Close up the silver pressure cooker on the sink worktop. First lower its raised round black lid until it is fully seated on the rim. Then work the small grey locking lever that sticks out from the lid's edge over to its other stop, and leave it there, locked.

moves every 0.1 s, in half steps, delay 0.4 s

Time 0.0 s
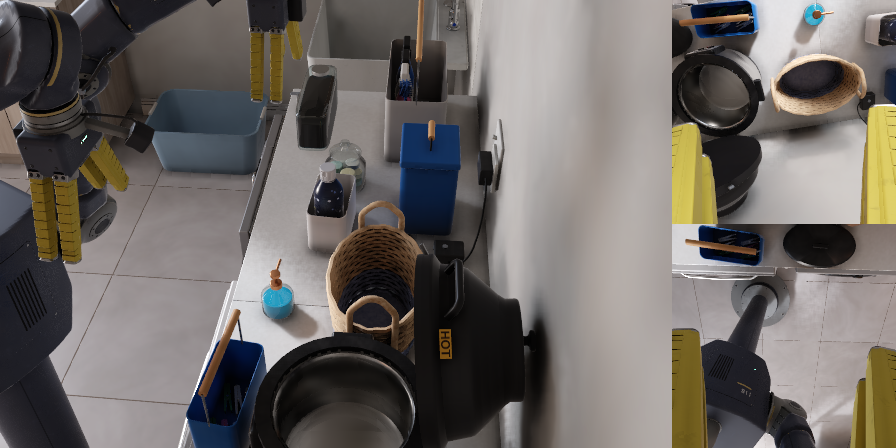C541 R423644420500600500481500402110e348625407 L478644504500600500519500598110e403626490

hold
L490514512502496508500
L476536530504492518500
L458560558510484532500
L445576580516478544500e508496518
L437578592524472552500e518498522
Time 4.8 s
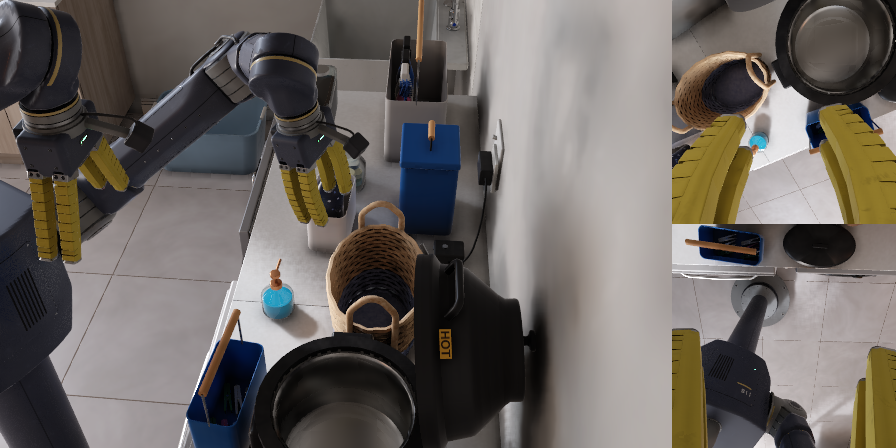C541 R423644420500600500481500402110e348625407 L499675464526596499455511412055e459657538

L559442426452498466500
L536458450464500478500
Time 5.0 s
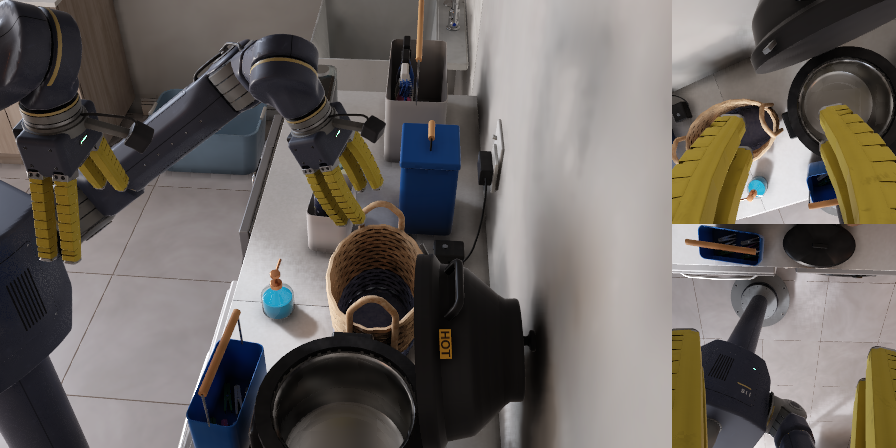C541 R423644420500600500481500402110e348625407 L512669457547588492464510407055e461659534

L516478474480500488500
hold
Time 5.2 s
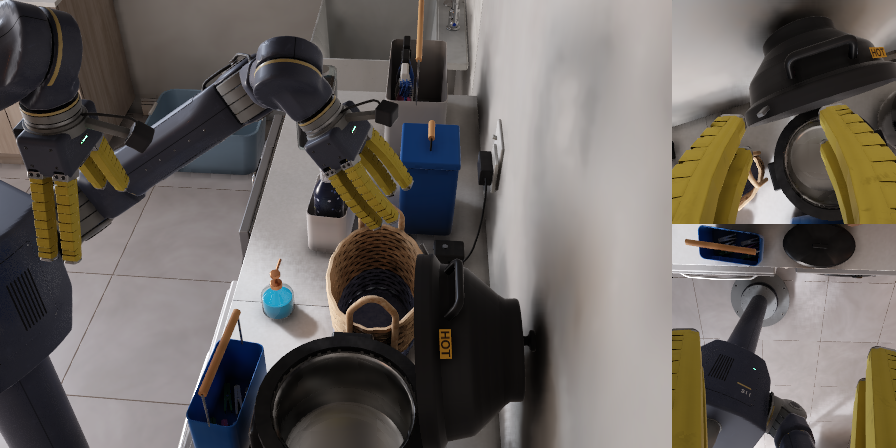C541 R423644420500600500481500402110e348625407 L522663447561576478468499405055e464663530

L502500500
hold
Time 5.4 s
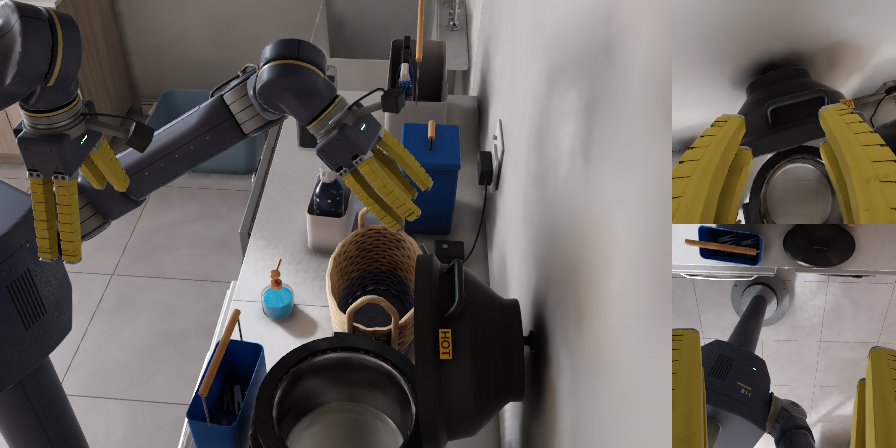C541 R423644420500600500481500402110e348625407 L527657440568566468468487406055e467668527

hold
L514518494498502498460
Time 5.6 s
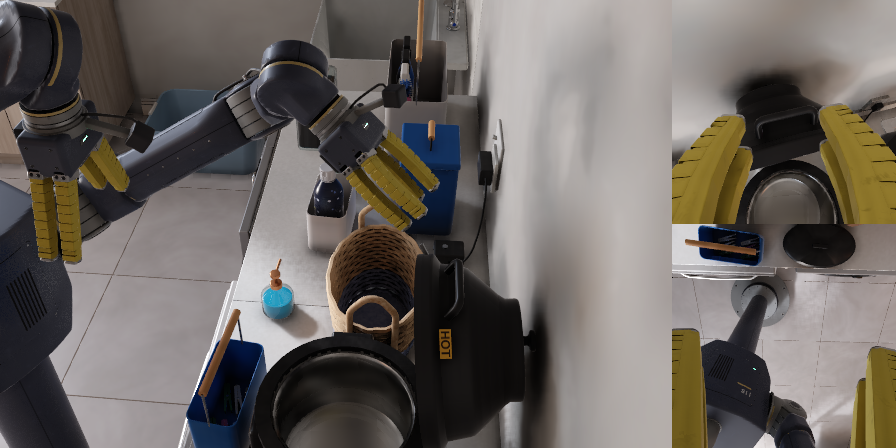C541 R423644420500600500481500402110e348625407 L528655438570562465468483407055e468670526

L530538486498502498460
L548556478498502496460
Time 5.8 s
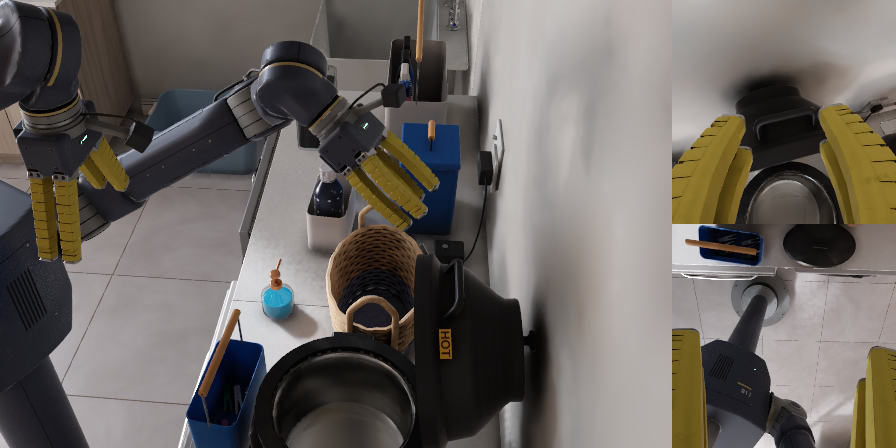C541 R423644420500600500481500402110e348625407 L528656438570562464468483407055e468670526

L556560472498500494460
L560560470498500494500
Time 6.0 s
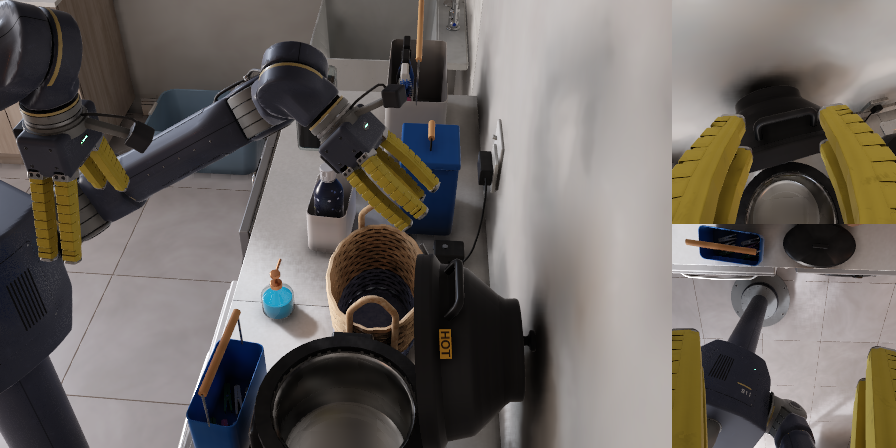C541 R423644420500600500481500402110e348625407 L529656438570561464467483407055e468670526

L558556468
L550548474500502496500
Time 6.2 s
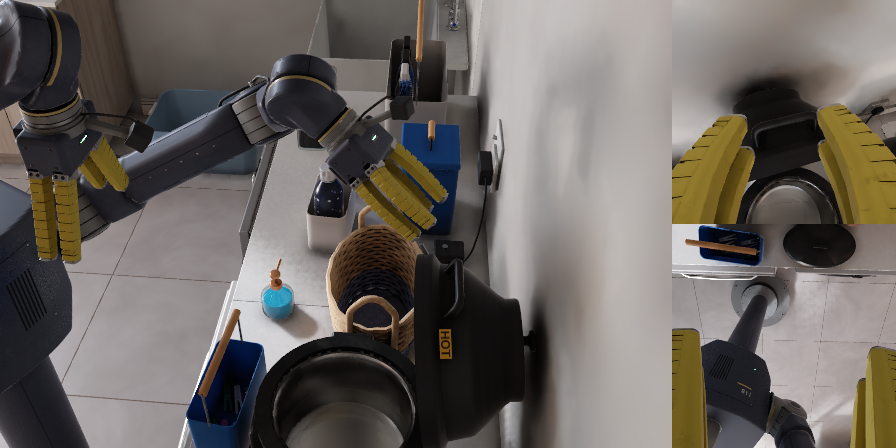C541 R423644420500600500481500402110e348625407 L533661436571561463466483407048e470673526

L538536478500502494500
L524526486
